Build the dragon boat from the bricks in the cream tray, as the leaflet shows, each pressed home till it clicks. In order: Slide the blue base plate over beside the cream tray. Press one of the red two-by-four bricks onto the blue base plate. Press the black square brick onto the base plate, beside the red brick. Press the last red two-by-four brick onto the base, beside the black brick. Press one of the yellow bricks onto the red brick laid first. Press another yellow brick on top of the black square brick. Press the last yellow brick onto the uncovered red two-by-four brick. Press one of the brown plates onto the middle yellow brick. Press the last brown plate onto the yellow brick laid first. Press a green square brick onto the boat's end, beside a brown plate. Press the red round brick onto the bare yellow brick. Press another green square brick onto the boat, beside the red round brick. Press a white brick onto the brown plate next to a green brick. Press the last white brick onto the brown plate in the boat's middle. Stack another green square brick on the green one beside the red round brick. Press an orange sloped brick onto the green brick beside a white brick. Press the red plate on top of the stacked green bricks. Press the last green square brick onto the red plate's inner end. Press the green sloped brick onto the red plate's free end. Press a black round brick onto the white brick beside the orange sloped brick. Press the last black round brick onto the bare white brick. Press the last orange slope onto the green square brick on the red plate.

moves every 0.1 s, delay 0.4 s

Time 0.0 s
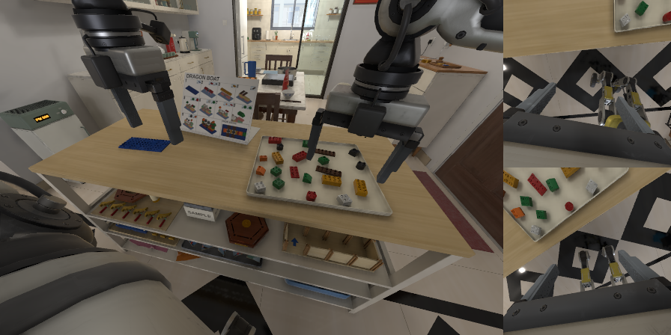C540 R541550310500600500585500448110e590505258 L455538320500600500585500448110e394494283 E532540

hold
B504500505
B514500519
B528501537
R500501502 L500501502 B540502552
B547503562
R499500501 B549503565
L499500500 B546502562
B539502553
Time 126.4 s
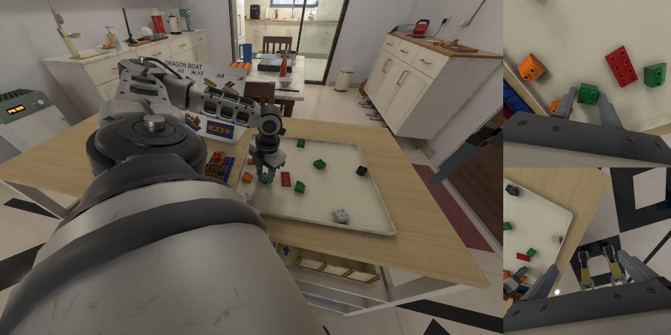C544 R576549279500600500547500412110e592503209 L510608348500600500566500424041e441531347 E562544

hold
L500500500500500500500
hold
L500498500
L500485500
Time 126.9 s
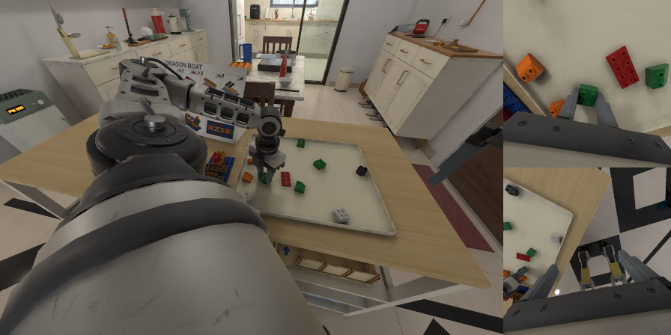C544 R576549279500600500547500412110e592503209 L510609348500600500566500425031e442531347 E562544

L498471501500497500500
L488461507500490500500
L476460514500483500500
L463469522500479500500
L454482528499478500500e465494473
L449493531499478500500
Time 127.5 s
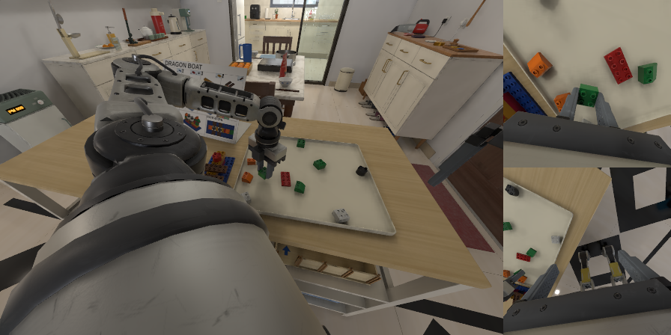C544 R576549279500600500547500412110e592503209 L509600348500600500568500427031e440530346 E562544

L448499531500479500500
L450501529500480501500
L456503527500481501500
L468510520500485500500
L481516512501491500500
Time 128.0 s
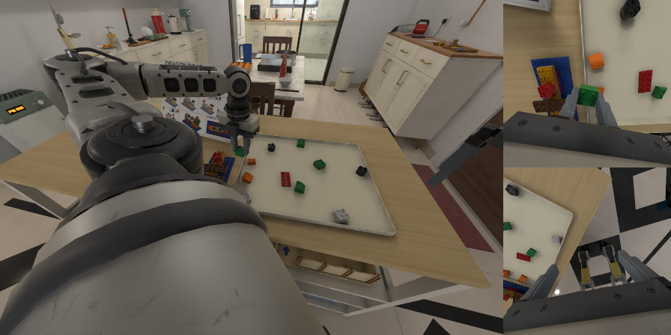C544 R576549279500600500547500412110e592504209 L487589361501600500591499458031e423527334 E562544

L492514505501496501500
L498509501
L500505500
L500504500
L500503500
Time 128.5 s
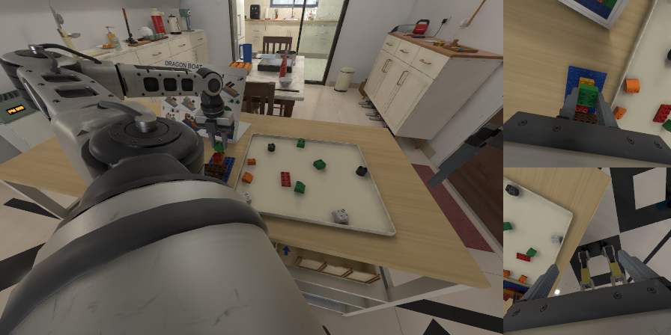C544 R576549279500600500547500412110e592504209 L470594372500600500599500483031e416524326 E562544

L501503500
hold
L500501500
L500501500
hold
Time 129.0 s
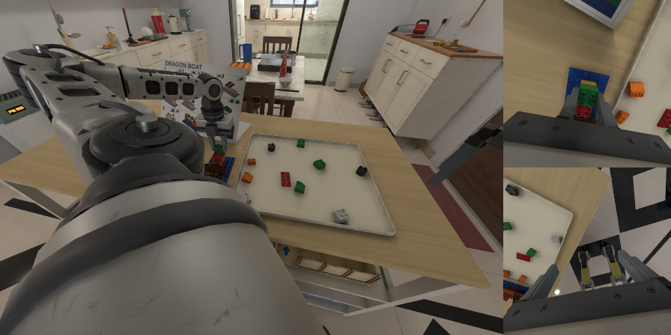C544 R576549279500600500547500412110e592504209 L470596372500600500599500484031e417524326 E562544

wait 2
L500500499
L499501497500499500500
L499502497
L499502498
L500504499
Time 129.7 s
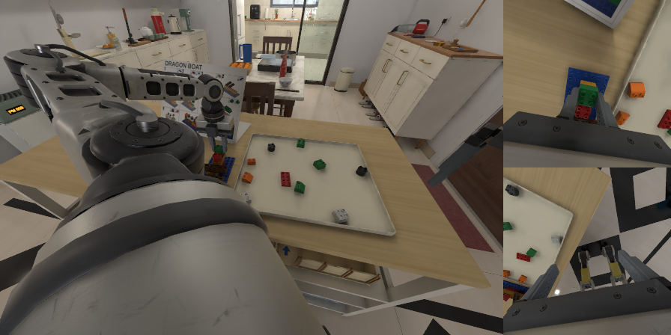C544 R576549279500600500547500412110e592504209 L470597372500600500599500483031e417524326 E562544

L500505500
L500506500
L500507500e501504501
L500509500
L500509500
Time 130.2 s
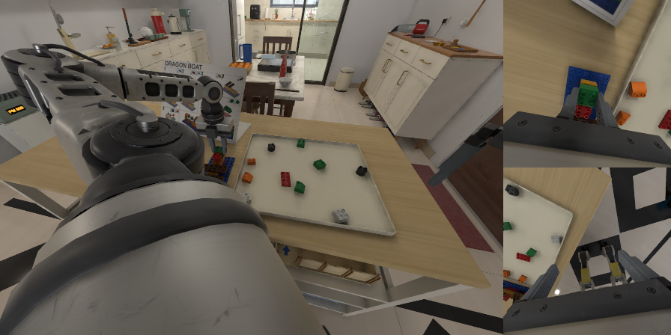C544 R576549279500600500547500412110e592504209 L470598371500600500599500484031e417524326 E562544

L500512500
L500514500
L500501501
hold
hold
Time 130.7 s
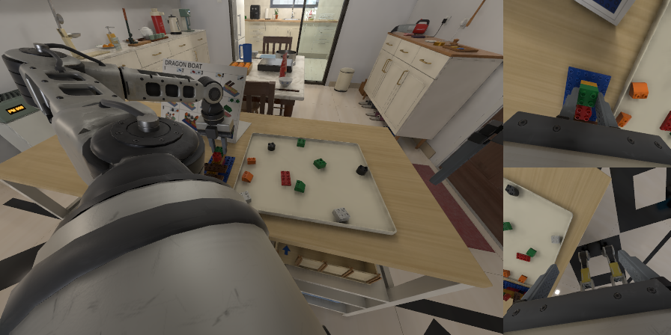C544 R576548279500600500547500412110e592503210 L470598371500600500599500484031e417524327 E562544

hold
hold
hold
L500501499500500500511
hold
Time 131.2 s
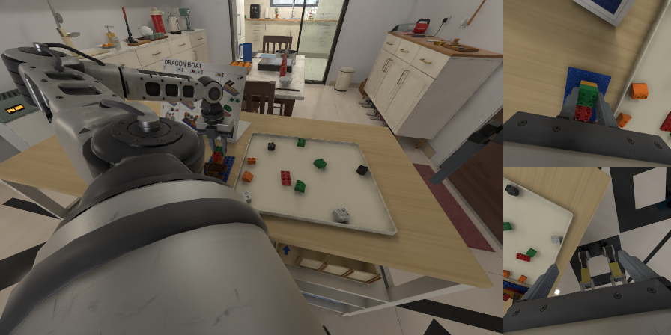C544 R576548279500600500547500412110e592503210 L470598371500600500599500484031e417523326 E562544

hold
hold
L500496500500501500500
L503484499500504500500
L510474494500510500500
L527479483500524500500
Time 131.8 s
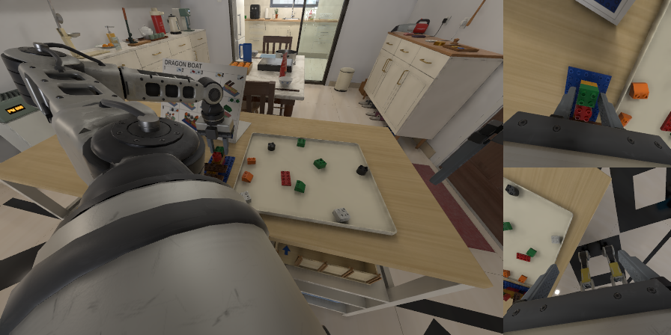C544 R576548279500600500547500412110e592503209 L470598371500600500599500484042e417523326 E562544

L544490472500537500500
L552497467500543500500
L553499465499544500500e525510527
L554500465499544500500e532513531
L554500466500544499500e538513531
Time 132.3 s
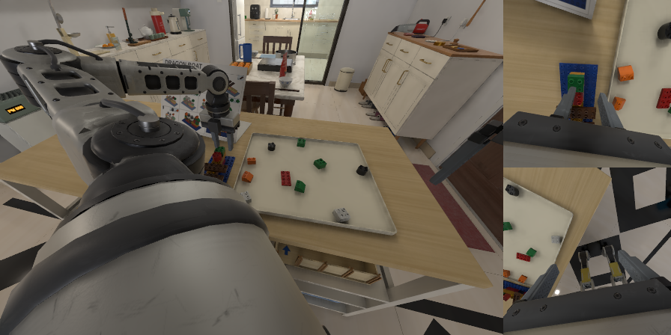C544 R576548279500600500547500412110e592503210 L478590366500600501592500460042e417523326 E562544

L554500466500543499500
L554500466500543500500
L554500465500544500500
L554500465500544500500
L554500466500543500500
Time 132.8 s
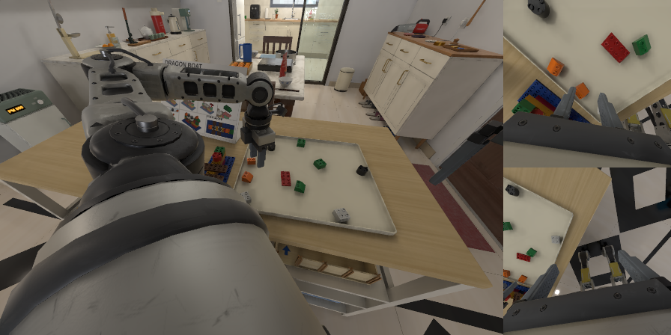C544 R576548279500600500547500412110e592503210 L506590348500600500534500406042e432528341 E562544

L554500466500543499500e566509509
L554502466500544499500
L552506466500543500500
L548513468500541500500
L542518473500538499500
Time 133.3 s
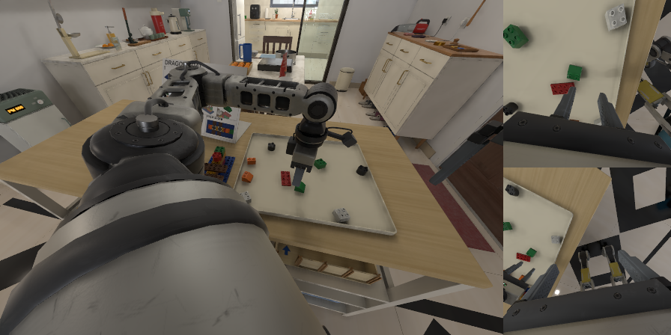C544 R576548279500600500547500412110e592503209 L535590329500600500455500411042e464536354 E562544

L529523481500531499500
L516523490500522500500
L506516497500511500500
L502507499
L500502500500500499500
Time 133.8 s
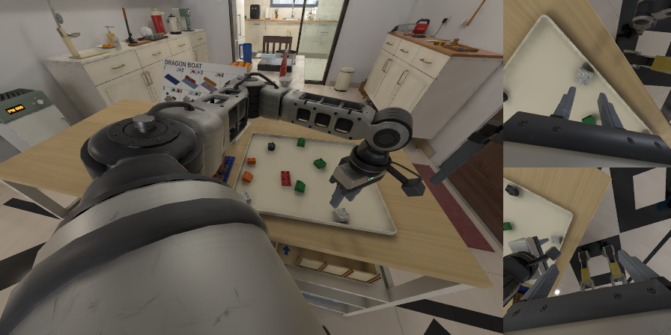C544 R576548279500600500547500412110e592503210 L560595313500600500406500465042e496540351 E562544

hold
hold
hold
L499500502
L499500503
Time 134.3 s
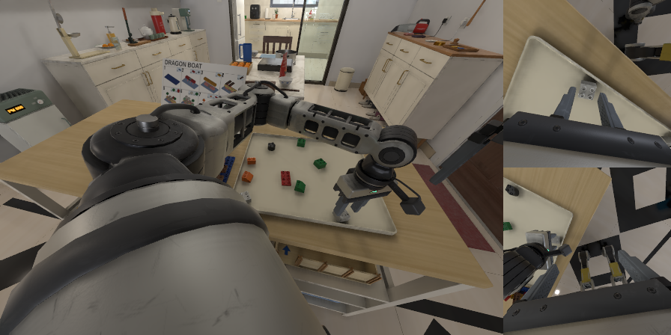C544 R576548279500600500547500412110e592503210 L563601311500600500402500480042e501543349 E562544

L499503502
L500508500
L500512500
L500514500
L500512500
L500508500
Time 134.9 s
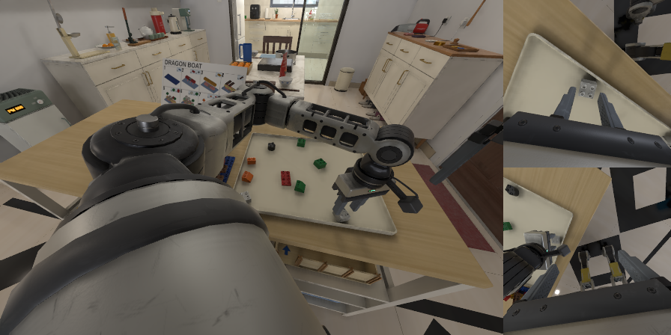C544 R576548279500600500547500412110e592503209 L563601312501600500402501479042e500544349 E562544

L500504500
hold
hold
hold
L500500500499500500460
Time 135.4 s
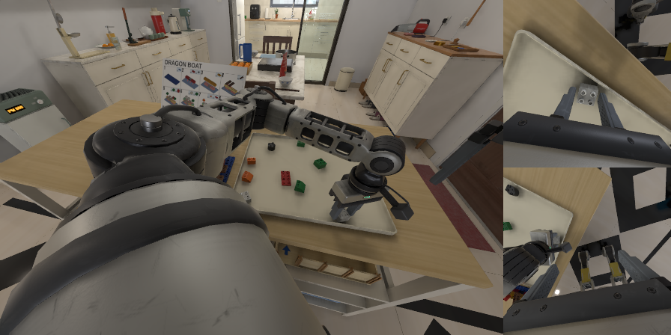C544 R576548279500600500547500412110e592503209 L562607312500600500402500479042e500546349 E562544

L500500500499500500460
L500500500500500500460
L500500500
L500491500500499500500
L500477501500497500500e501487502
L491465503500487500500
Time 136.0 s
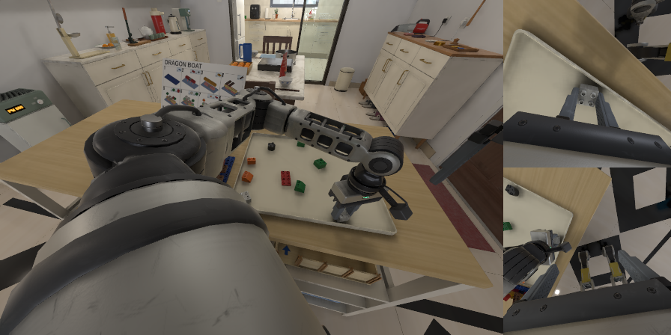C544 R576548279500600500547500412110e592503209 L562608312500600499402500479031e500546349 E562544

L475462507500471501500
L460468512500460501500
L450478515500457501500
L445487516500456501500
L443493517500456501500
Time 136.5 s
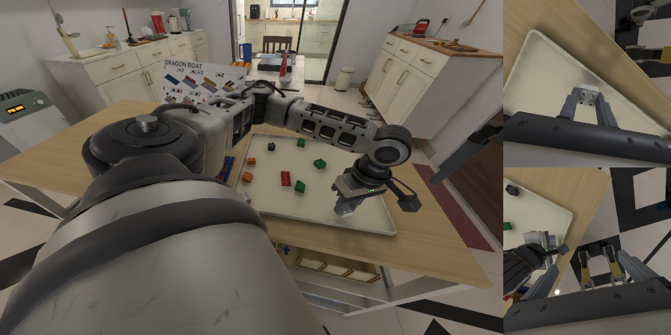C544 R576548279500600500547500412110e592503210 L561600313501600500404500471031e499542350 E562544

L442497517499456501500
L442499517499456501500
L443500519500456501500
L446500523500456501500
L447500526500456500500e434483466
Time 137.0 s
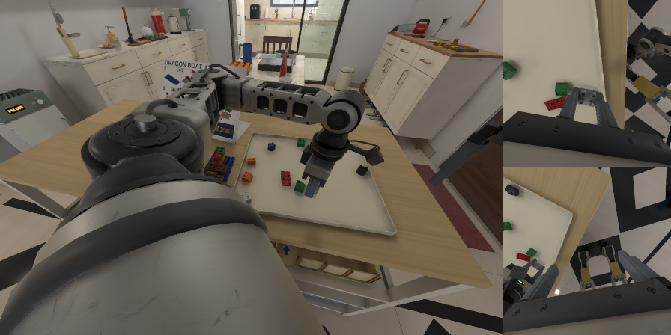C544 R576548279500600500547500412110e592503209 L536588320500600500451500413031e472537355 E562544

L446500527500456500500
L443500524500456500500
L439500519500456501500
L440500512500457501500e457487442
L443500505500459501500e464491441
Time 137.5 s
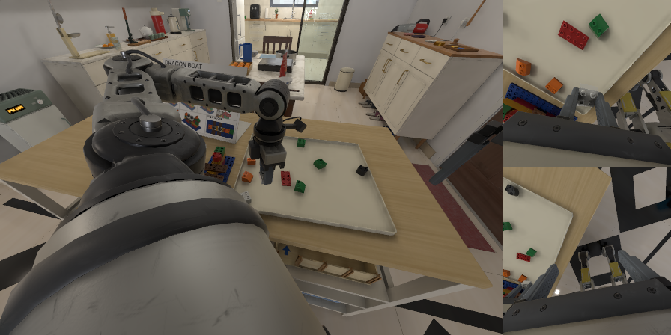C544 R576548279500600500547500412110e592503209 L506588332500600500530500405031e435528343 E562544

L452504503500464501500e475494451
L465509503500471501500
L480511504500481501500
L491509502
L498506501
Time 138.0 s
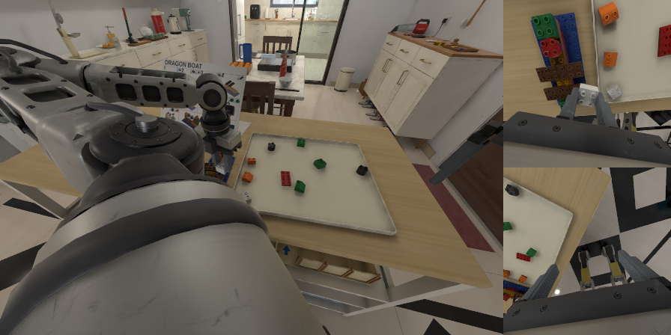C544 R576548279500600500547500412110e592503209 L475588340500600499590500456031e409521314 E562544

L500504500
L501504500
L500503500
L500502500
L500502500
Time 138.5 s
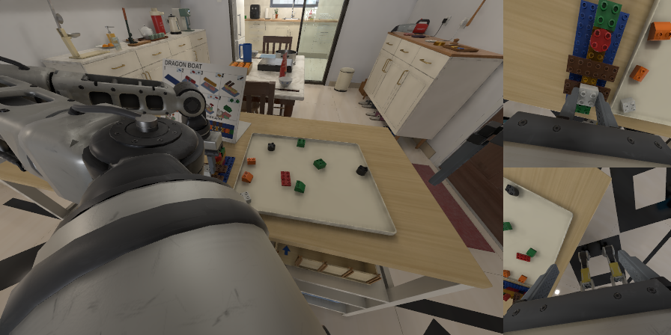C544 R576548279500600500547500412110e592503209 L465593341499600499599501484031e406520305 E562544

hold
hold
hold
L500500498
L500501496500499500500
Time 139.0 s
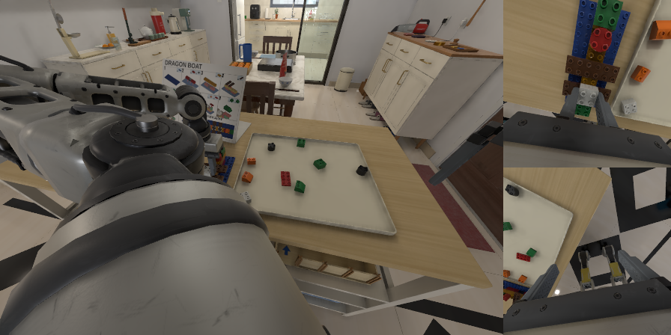C544 R576548279500600500547500412110e592503209 L465594341499600499599500484031e406520305 E562544

L499502495
L499503496
L500503498
L500504500
L500505500
L500506500
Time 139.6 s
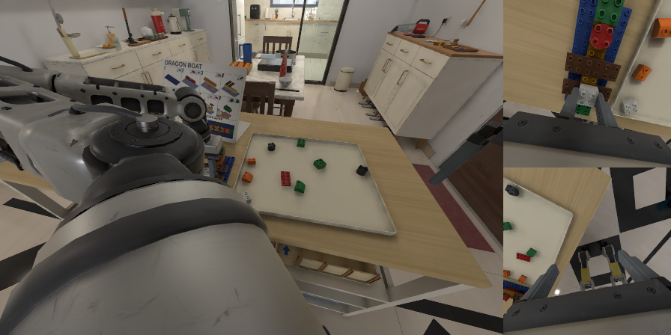C544 R576548279500600500547500412110e592503209 L465595340499600499599501484031e406519305 E562544

L500509500
L500509500
L500511500
L500513500
L500501501
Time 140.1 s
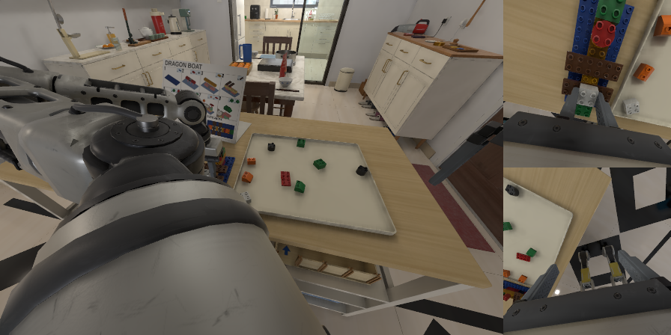C544 R576548279500600500547500412110e592503210 L465596339499600500599501484031e406519305 E562544

hold
L500500500500500500500
hold
hold
hold
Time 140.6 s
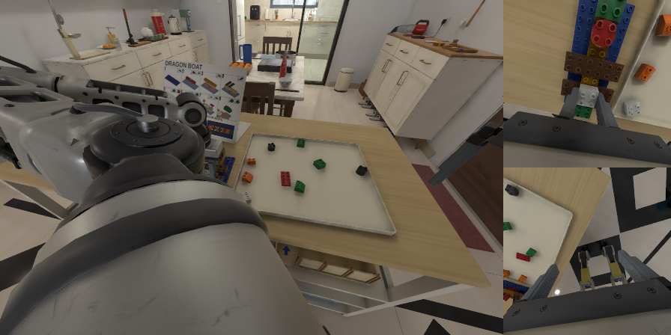C544 R576549279500600500547500412110e592503210 L465597339499600500599501484031e406519305 E562544

L500500500500500500511
hold
hold
hold
L502493499499499500500
L506478497498496500500
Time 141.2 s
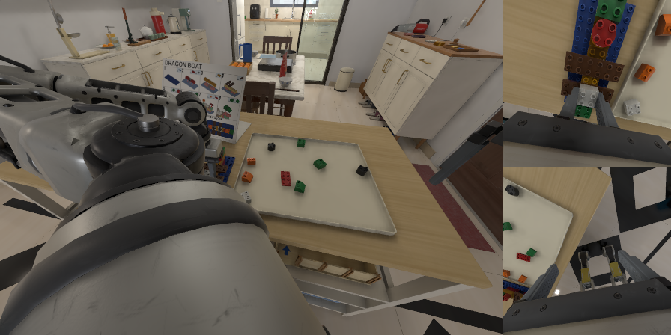C544 R576548279500600500547500412110e592503209 L465597339499600500599501484035e406519305 E562544

L519473493496490500500
L541482487493482500500
L557498481491477500500e527513557
L559513476490475499500
L547524476491477498500
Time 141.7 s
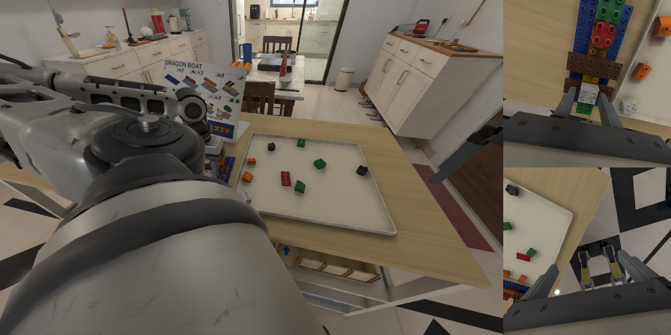C544 R576548279500600500547500412110e592503209 L466593339500600498599500487042e406518305 E562544

L527531481493481498500
L511527489495487498500
L503516495
hold
L500501500
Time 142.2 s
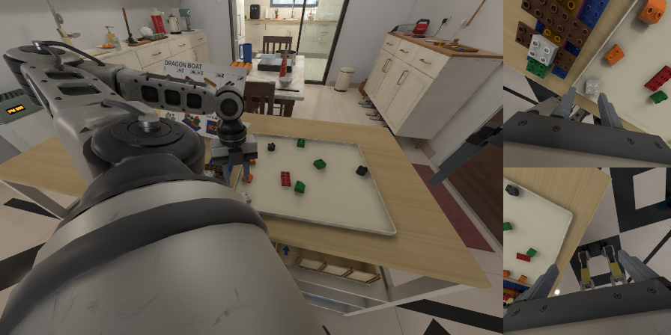C544 R576549279500600500547500412110e592503209 L491594329504599484597500525042e419523329 E562544

hold
hold
L500504501
L500508501
L500512501
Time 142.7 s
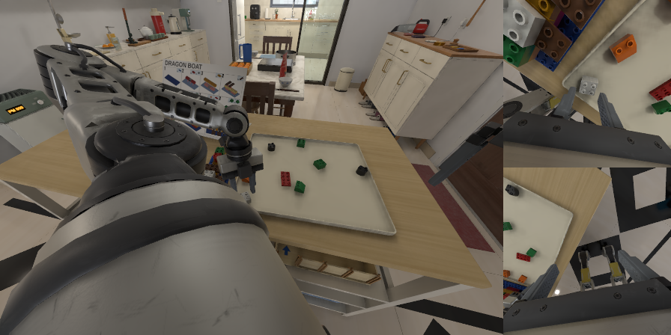C544 R576549279500600500547500412110e592503209 L494601326507598480593500536042e422524332 E562544

L501513500
L500512500
L500508500
L500504500
hold
hold
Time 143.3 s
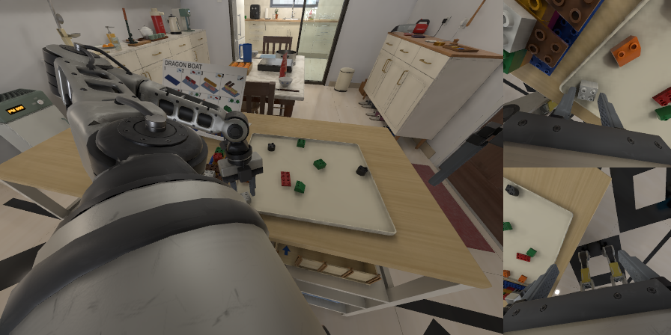C544 R576549279500600500547500412110e592503209 L494606326507598480593500536042e423524334 E562544

hold
L500500500500500500460
L500500500500500500460
L500500500500500500469
hold
L500491500
